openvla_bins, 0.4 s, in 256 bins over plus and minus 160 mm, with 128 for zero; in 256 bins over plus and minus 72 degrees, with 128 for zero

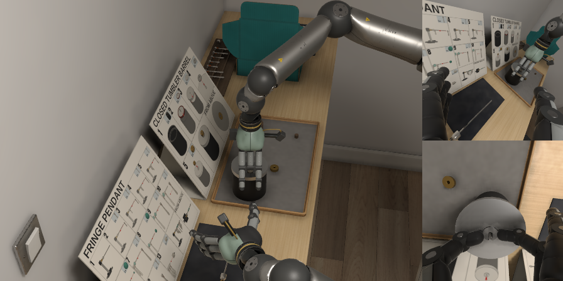R 113 73 1700, 4 77 63, -5 63 -77, 18, tips 0 -22 129, 23 86 141, 0 14 131, -23 91 138. L 34 193 1346, -28 -28 92, 85 -52 11, 126, tips 0 76 145, 23 -74 147, 0 -74 147, -23 -74 147. Base. Camera 1249, -3 -77 -64

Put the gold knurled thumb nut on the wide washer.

127 110 114 128 128 128 69 128 122 129 128 137 122 128 136 128 128 134 123 128 128 128 128 128 128 255 128 128 128 128 128 128 128 128 128 128 128 128 128 128 128
